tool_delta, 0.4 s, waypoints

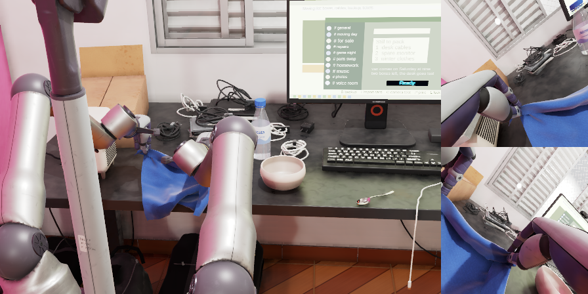R -67 839 1655, 15 84 52, 23 -54 81, 0, tips 17 43 137, 23 57 138, 6 56 139, -12 53 133. L -260 816 1716, 3 94 34, -9 34 -94, 0, tips 15 -41 138, 23 -55 138, 6 -55 139, -12 -53 134. Camera 1675, -2 43 90, 100 5 0

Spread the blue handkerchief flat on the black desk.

R505522542493501500501t504533485i499482491m500488493r500500500 L502461555503500498501t505464484i498521490m500512493r499499500
